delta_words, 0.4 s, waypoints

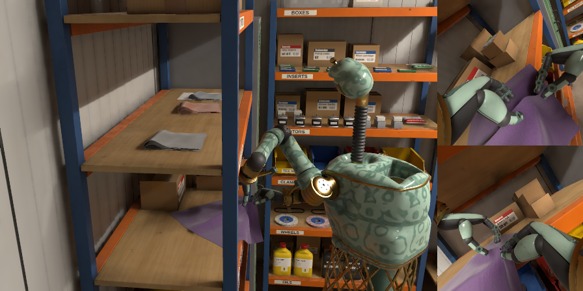R 118 653 1368, -68 10 -73, -73 -11 67, 0, tips 13 32 105, 17 43 106, 5 42 107. L 66 637 1338, 2 100 1, 63 0 -78, 30, tips 13 -18 104, 18 -61 105, 3 -61 105. Camera 1856, 0 31 95, 100 1 0

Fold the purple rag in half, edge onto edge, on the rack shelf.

R left 1 near 1t502525488i499483492m499489494 L left 55 up 2 near 47 tipnear 2 tipleft 2 open 17t500508500i500492500m500493500
